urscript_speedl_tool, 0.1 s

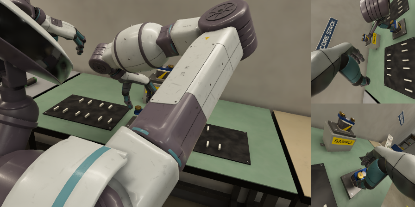R -25 439 889, 17 98 7, 91 -18 38, 61, tips 21 17 153, 33 99 155, 9 98 154. L -333 268 954, -9 82 56, -92 15 -36, 68, tips 22 -14 154, 30 -102 155, 6 -102 155. Base. Camera 1412, 4 44 90, 100 -9 0

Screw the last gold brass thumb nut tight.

speedl(in_tool([0.000, 0.000, 0.000, 0.00, 0.00, 0.00]), a=5) # right
rq_move(125) # right
set_thumb([0.000, 0.000, 0.000]) # right
set_index([0.000, 0.000, 0.000]) # right
set_middle([0.000, 0.000, 0.000]) # right
speedl(in_tool([0.000, 0.000, 0.000, 0.00, 0.00, 0.00]), a=5) # left
rq_move(109) # left
set_thumb([0.000, 0.000, 0.000]) # left
set_index([0.000, 0.000, 0.000]) # left
set_middle([0.000, 0.000, 0.000]) # left
set_base([0.000, 0.000, 0.00])
